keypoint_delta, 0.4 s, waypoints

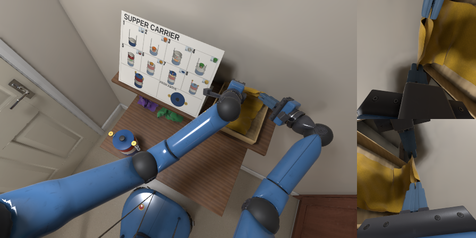R 349 596 357, -49 31 82, 25 -85 47, 2. L 241 591 407, 37 54 76, -25 84 -48, 2. Base. Camera 1037, 2 92 40, 100 -2 0

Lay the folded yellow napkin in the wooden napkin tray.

R499511497501496502499504498 L499512498498504498500496502 B500500500
